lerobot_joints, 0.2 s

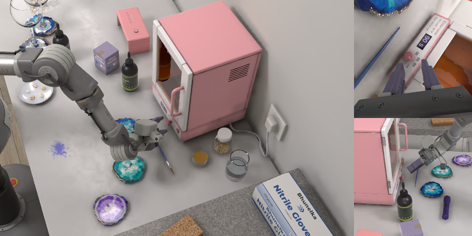R joints 30 72 -15 77 -78 -68 90, 634 -256 67, 76 47 -44, -2 70 72, 37. Torso joints 203. Camera 214 -1155 1455, 28 52 -80, 91 -41 5
{"j1.pos": 30.3, "j2.pos": 72.1, "j3.pos": -15.1, "j4.pos": 77.4, "j5.pos": -78.4, "j6.pos": -68.0, "j7.pos": 90.1, "grip.pos": 39, "t1.pos": 203.1}

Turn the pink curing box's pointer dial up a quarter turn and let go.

{"j1.pos": 31.3, "j2.pos": 68.9, "j3.pos": -16.2, "j4.pos": 80.7, "j5.pos": -80.0, "j6.pos": -69.9, "j7.pos": 90.0, "grip.pos": 45, "t1.pos": 203.1}
